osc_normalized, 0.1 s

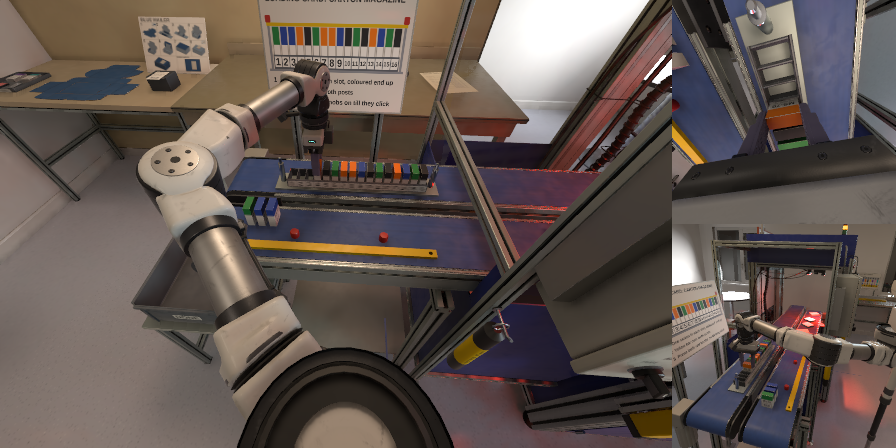R 840 108 966, -1 0 -100, 100 1 -1, 43. Base. Camera 248 7 1395, 66 5 -75, 8 -100 0

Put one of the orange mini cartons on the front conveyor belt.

[0.000, 0.001, 0.082, 0.000, 0.000, 0.000, 0.32, 0.000, 0.000, 0.000]
